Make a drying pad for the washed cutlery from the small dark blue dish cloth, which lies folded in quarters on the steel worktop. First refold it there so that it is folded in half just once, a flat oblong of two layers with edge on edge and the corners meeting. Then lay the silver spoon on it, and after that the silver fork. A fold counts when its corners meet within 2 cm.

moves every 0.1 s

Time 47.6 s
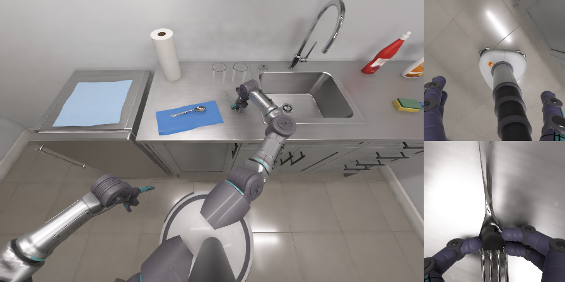C561 R535648383488596525590500544017t500484584i508511584m492513584e563609322 L437636266500600500570500571083t500550596i508451597m492451597e409580219

R500486500t500504498i500496499m500496499
R500480500
R500481500t500505498
R500488500
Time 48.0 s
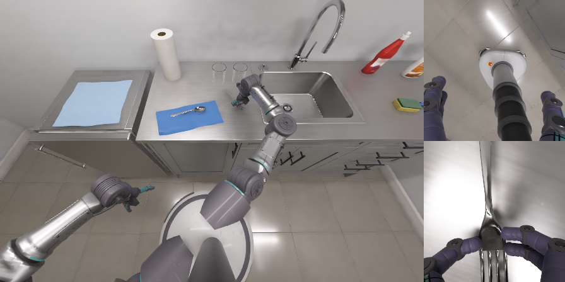C561 R535641383488596525590500544017t500484584i508511585m492513584e562608322 L437636266500600500570500571083t500550596i508451597m492451597e409580219

hold
hold
hold
R493497495500489499500
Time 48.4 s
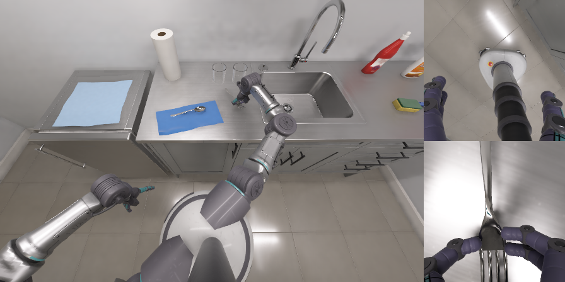C561 R534640383487596524589500546017t500484584i508511585m492513584e562607322 L437636266500600500570500571083t500550596i508451597m492451597e409580219

R486494491500479499500
R482494489499475500500
R481495489499474501500
R478496488500474500500
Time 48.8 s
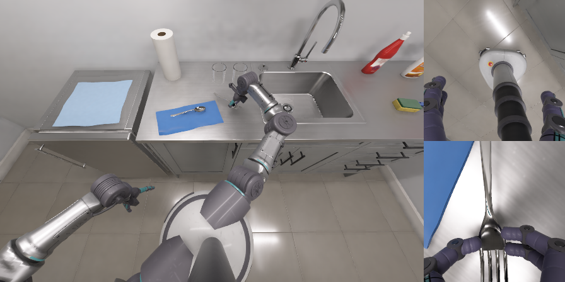C561 R526637378480596517566500575017t500484584i508511585m492513584e561606323 L437636266500600500570500571083t500550596i508451597m492451597e409580219

R476496488500474500500
R474497488500474500500
R473498488500475500500e491495506
R470499488500475501500
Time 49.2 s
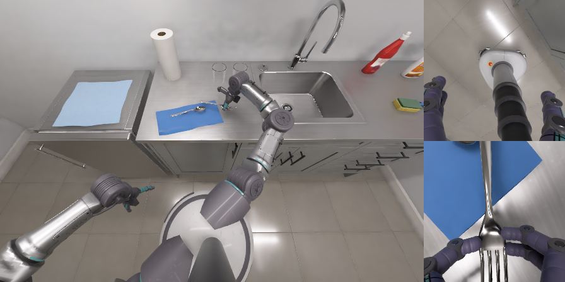C561 R515636373475596509533500594017t500484584i508511585m492513584e558603324 L437635266500600500570500571083t500550596i508451597m492451597e409580219

R466500488500475501500
R461501487500475500500
R456502487500476500500
R456503488499476500500
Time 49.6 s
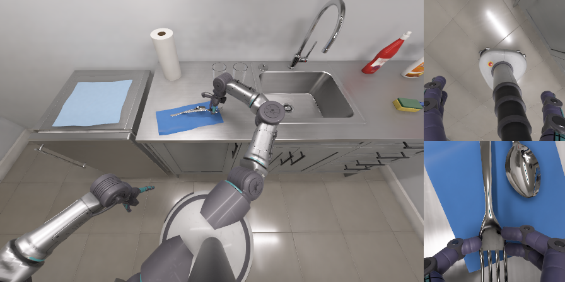C561 R498637368473596499497500600017t500484584i508511585m492513584e550598328 L437635266500600500570500571083t500550596i508451597m492451597e410580219

R460505488499477500500
R468508490500483501500
R476512491500490501500
R484517493e490506504
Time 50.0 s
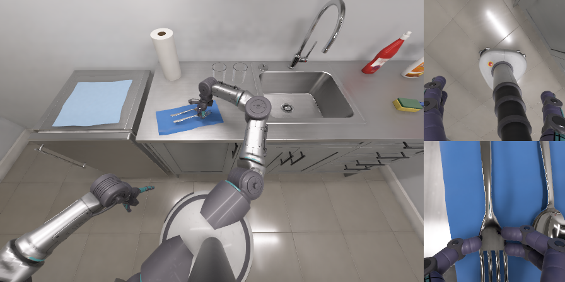C561 R485641363474596492475501597017t500484584i508511585m492513584e540596331 L437635266500600500570500571083t500550596i508451597m492451597e410580219

R489519496500499500500e494508503
R495515498
R499511499
hold
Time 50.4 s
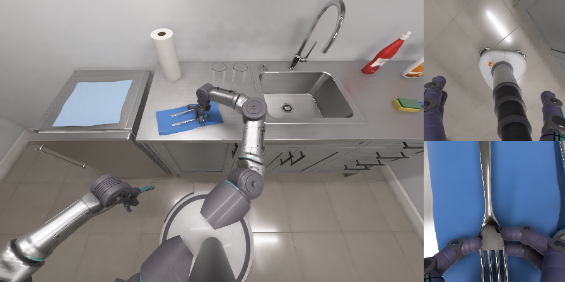C561 R483648363474596493475501597017t500484584i508511585m492513585e538599332 L437635266500600500570500571083t500550596i508451597m492451597e409580219

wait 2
R500501500t500504498i500497499
Rt500501500i500499500m500499500
Rt500499500i500501500m500501500
hold
Rt500499500i500501500m500502500
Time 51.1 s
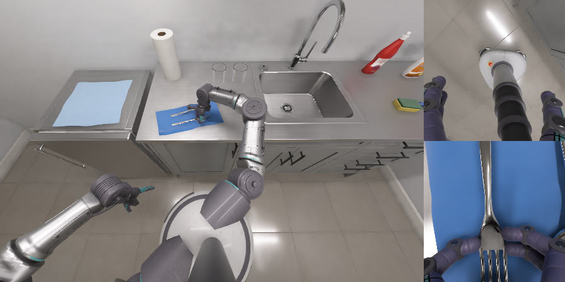C561 R483648363474596493475501597018t500483584i508511585m492513585e538599332 L437635266500600500570500571083t500550596i508451597m492451597e409580219

Rt500498500i500502500
Rt500496500i500504500m500503500
Rt500493500i500510500m500506500
Rt500493500i500510500m500507500
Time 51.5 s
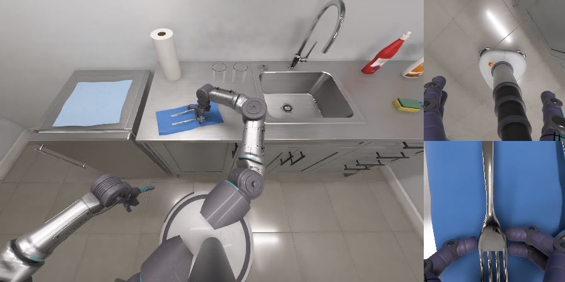C561 R483648363474596493475501597026t500479584i508516585m492517585e538599332 L437635266500600500570500571083t500550596i508451597m492451597e409580219

Rt500497500i500507500m500506500
Rm500504500
Rt500501500
hold
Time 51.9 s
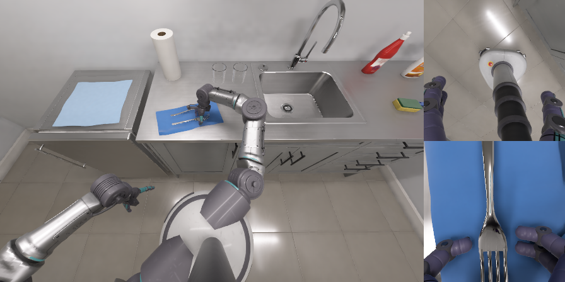C561 R483648363474596493475501597035t500476584i508522585m492522585e538599332 L437635266500600500570500571083t500550596i508451597m492451597e409580219

hold
R500498500
R501494500
R501489500
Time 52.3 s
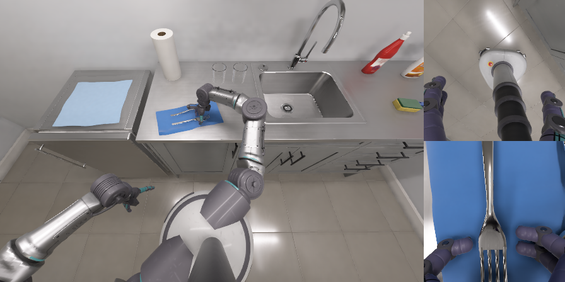C561 R483647363474596493475501597035t500476584i508523585m492523585e538599332 L437635266500600500570500571083t500550596i508451597m492451597e409580219

R501482500
R501475500500500499500t500499500i500502500m500502500
R501470499501500496500t500495500i500505500m500505500
R502465496502500492500t500492502i500508503m500508503
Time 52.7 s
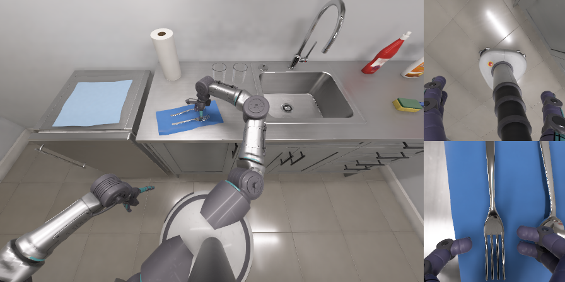C561 R483637363476597493475501597038t500475584i508524585m492524585e537595331 L437635266500600500570500571083t500550596i508451597m492451597e409580219

R503460492503500489500t500490505i500510505m500510505
R504456489504500488500t500489508i500509507m500508507
R504451485504500487500t500490509i500509509m500509509e490478493
R505450484503500488500t500490507i500511507m500511507
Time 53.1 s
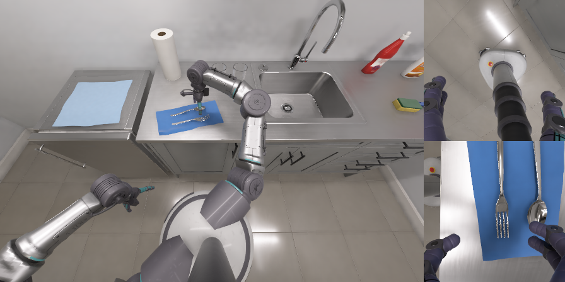C561 R485619358493600498475500597063t500462592i508537593m492536593e534585329 L437635266500600500570500571083t500550596i508451597m492451597e409580219

R504468489502500492500t500489504i500512504m500512504
Rt500492501i500507502m500507502
R500499500t500495500i500504501m500505501
Ri500501500m500502500
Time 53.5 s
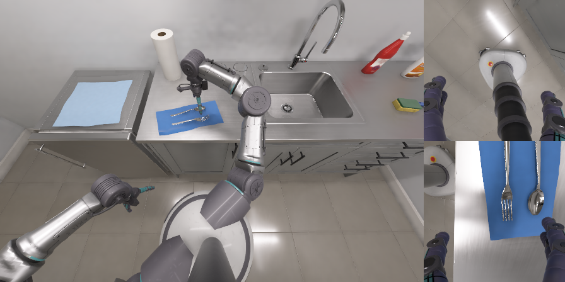C561 R486610356500600500475500597083t500451596i508549597m492549597e532582327 L437636266500600500570500571083t500550596i508451597m492451597e409580219

hold
hold
hold
hold
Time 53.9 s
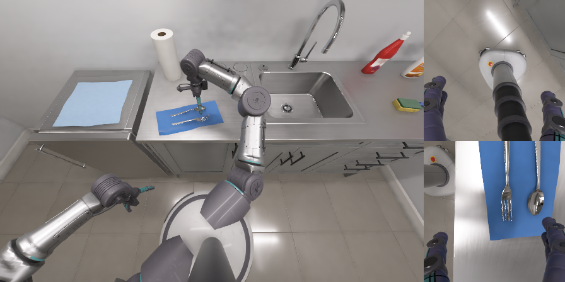C561 R486610356500600500475500597083t500450596i508549597m492549597e532582327 L437636266500600500570500571083t500550596i508451597m492451597e409581219

hold
hold
hold
hold
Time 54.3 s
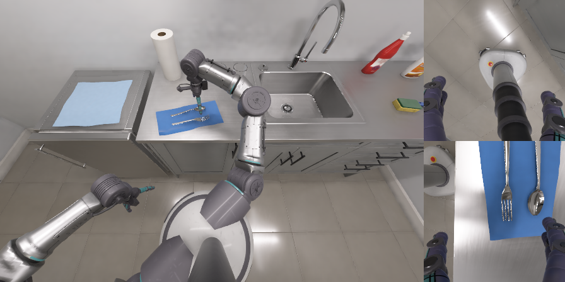C561 R486611356500600500475500597083t500450596i508549597m492549597e532582327 L437636266500600500570500571083t500550596i508451597m492451597e409581219

done
